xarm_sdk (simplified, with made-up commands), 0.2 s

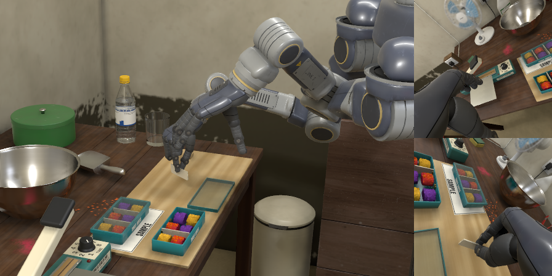R 509 -287 87, 3 4 -100, 83 56 5, 0, tips 15 39 124, 18 51 126, 7 44 64, -10 41 57, -22 41 52. L 402 136 326, 0 0 -100, -100 0 0, 96, tips 15 12 123, 21 -106 124, 4 -106 125, -13 -107 122, -28 -104 102. Camera 340 1257 793, 6 -93 -37, -100 -7 2
right.set_servo_cartesian([508.7, -287.3, 87.4, 177.3, -0.8, 124.2])
right.set_gripper_position(0)
right.move_thumb(15.0, 39.4, 124.0)
right.move_index(17.6, 51.1, 125.6)
right.move_middle(6.5, 44.4, 63.5)
right.move_ring(-9.9, 41.1, 57.2)
right.move_little(-21.6, 41.3, 51.7)
left.set_servo_cartesian([401.7, 136.3, 325.8, 179.8, 0.1, -90.0])
left.set_gripper_position(850)
left.move_thumb(15.1, 12.0, 123.1)
left.move_index(21.1, -105.7, 124.2)
left.move_middle(4.0, -106.2, 125.3)
left.move_ring(-12.5, -106.9, 121.5)
left.move_little(-28.1, -104.4, 102.2)

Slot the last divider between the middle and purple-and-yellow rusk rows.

right.set_servo_cartesian([498.1, -224.7, 86.4, 176.1, -1.2, 136.3])
right.move_thumb(16.2, 49.1, 120.9)
right.move_index(18.6, 40.0, 121.7)
right.move_middle(6.5, 44.8, 62.8)
right.move_ring(-10.5, 41.6, 56.8)
right.move_little(-21.3, 41.2, 51.6)
left.set_servo_cartesian([401.5, 136.0, 325.5, 179.9, 0.1, -90.0])
